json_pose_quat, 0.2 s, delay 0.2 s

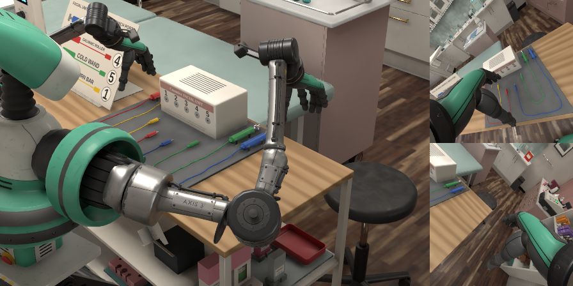R 460 -382 336, -1 0 -100, 100 0 -1, 96, tips 15 -12 123, 21 106 124, 4 106 125, -13 107 122, -28 104 102. L 474 107 291, -1 0 -100, -100 0 1, 96, tips 15 12 123, 21 -106 124, 4 -106 125, -13 -107 122, -28 -104 102. Base. Camera -636 -996 1037, 68 52 -52, 60 -80 -2
{"right": {"position": [0.460, -0.382, 0.336], "rotation": [0.004, -0.707, -0.707, 0.003], "gripper": 0.096, "thumb": [0.015, -0.012, 0.123], "index": [0.021, 0.106, 0.124], "middle": [0.004, 0.106, 0.125], "ring": [-0.013, 0.107, 0.122], "little": [-0.028, 0.104, 0.102]}, "left": {"position": [0.474, 0.107, 0.291], "rotation": [0.002, 0.707, -0.707, -0.003], "gripper": 0.096, "thumb": [0.015, 0.012, 0.123], "index": [0.021, -0.106, 0.124], "middle": [0.004, -0.106, 0.125], "ring": [-0.013, -0.107, 0.122], "little": [-0.028, -0.104, 0.102]}, "base": [0.000, 0.000, 0.000]}

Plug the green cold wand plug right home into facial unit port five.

{"right": {"position": [0.460, -0.382, 0.298], "rotation": [0.005, -0.707, -0.707, 0.003]}, "left": {"position": [0.474, 0.107, 0.254], "rotation": [0.002, 0.707, -0.707, -0.004]}}
